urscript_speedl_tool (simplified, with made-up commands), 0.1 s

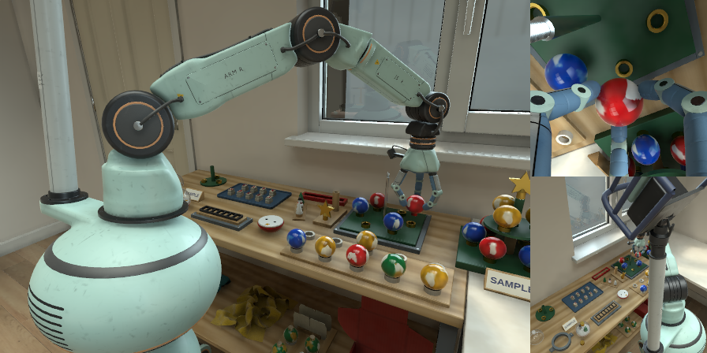R 391 350 778, -1 100 0, 100 1 -1, 44, tips 0 -29 146, 25 15 146, -27 16 146. Base. Camera 450, -1 32 95, 100 4 0

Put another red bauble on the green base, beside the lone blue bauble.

speedl(in_tool([0.039, 0.005, 0.025, 0.00, 0.00, 0.00]), a=5)
rq_move(202)
set_thumb([0.000, 0.000, 0.000])
set_index([0.000, 0.000, 0.000])
set_middle([0.000, 0.000, 0.000])
set_base([0.000, 0.000, 0.00])
